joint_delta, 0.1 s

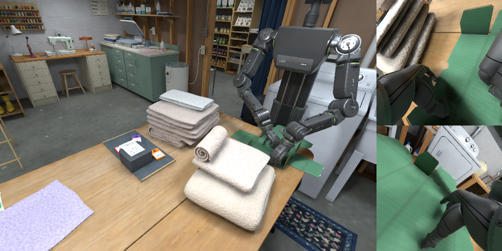R joints 31 10 -75 71 57 -40 -37, 375 95 11, 0 2 -100, 8 100 2, 61, tips 13 -12 102, 13 86 105, 5 37 62, -8 34 55, -18 33 50. L joints 19 22 -37 76 27 -58 4, 482 159 11, -23 11 -97, -88 40 25, 24, tips 14 -16 90, 12 -70 93, 5 -37 63, -8 -34 55, -18 -33 50. Torso joints 844. Base. Camera 1342 330 654, -63 -59 -51, -70 71 3

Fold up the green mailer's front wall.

R499490495474504504486485t494506500i501490503m500500500r500500500l500500500 L494513503536506475506485t500500500i502513497m500500500r500500500l500499500 T499 B500500500
